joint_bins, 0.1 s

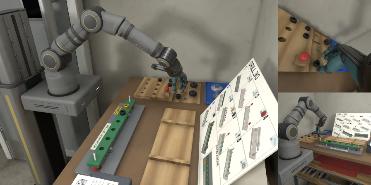R joints 0 44 4 79 43 43 -84, 588 117 55, 0 0 -100, 53 85 0, 33, tips 13 16 104, 20 62 105, 5 62 105. Torso joints 520. Base. Camera 666 -793 534, -25 84 -48, 96 26 -4

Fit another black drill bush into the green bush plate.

128 130 129 128 129 126 126 105 128 128 128 128 128 128 128 128 128 128 128 128 128
